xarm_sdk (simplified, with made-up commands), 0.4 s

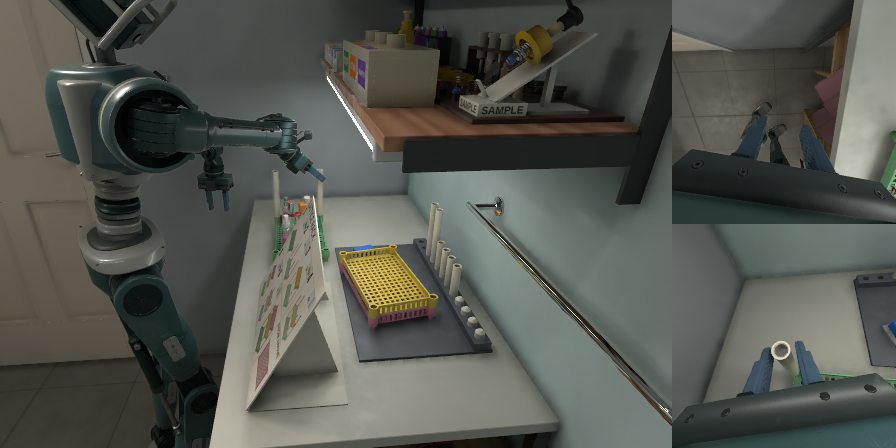R 615 50 183, 71 -19 -68, -26 -97 0, 31. L 331 270 62, 0 0 -100, 70 -71 0, 46. Base. Camera -150 -1090 670, 53 73 -44, 81 -59 0
right.set_servo_cartesian([614.6, 49.9, 183.3, 180.0, -47.5, -15.1])
right.set_gripper_position(242)
left.set_servo_cartesian([331.1, 270.1, 62.1, 179.9, -0.1, 44.7])
left.set_gripper_position(353)
base.move(0.0, 0.0, 0.0)

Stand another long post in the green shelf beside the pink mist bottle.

right.set_servo_cartesian([611.0, 50.0, 191.4, 179.9, -47.2, -15.1])
right.set_gripper_position(269)
left.set_servo_cartesian([331.3, 270.2, 62.0, 179.9, -0.2, 44.8])
